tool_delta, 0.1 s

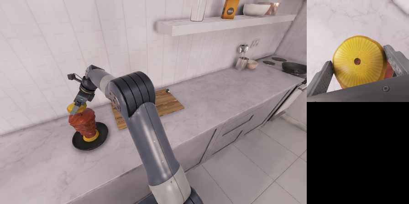R -399 436 499, -64 77 -8, -12 1 99, 89. Base. Camera 701, 0 63 77, 100 0 0

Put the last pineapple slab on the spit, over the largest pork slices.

R497500504500500500499 B500500500
